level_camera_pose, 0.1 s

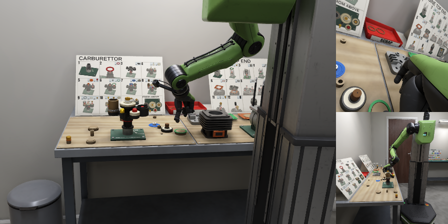R 67 356 1168, -1 100 9, 44 -8 90, 38, tips 15 10 114, 15 83 115, 6 44 74, -10 40 66. Base. Camera 414, 1 27 96, 100 -4 0
R517589542499600509544492590038t500500500i500500500m500500500r500500500 B500500500

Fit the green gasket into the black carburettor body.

R516590538500600507547494588038i500500499
